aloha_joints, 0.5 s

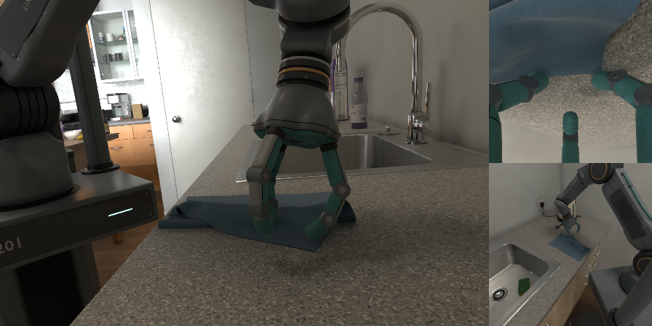R joints -31 42 94 -43 65 50, 536 186 941, 7 -37 -93, 93 -30 19, 50, tips 0 -33 146, 29 16 147, -29 16 147. Torso joints 539. Camera 772 -52 1083, -76 61 -21, 64 76 -9
[-0.546, 0.728, 1.634, -0.752, 1.135, 0.872, 0.35, 0.000, -0.033, 0.146, 0.029, 0.016, 0.147, -0.029, 0.016, 0.147, 0.539]

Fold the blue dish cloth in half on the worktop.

[-0.545, 0.742, 1.640, -0.750, 1.111, 0.890, 0.35, 0.000, -0.033, 0.146, 0.029, 0.016, 0.147, -0.029, 0.017, 0.147, 0.539]
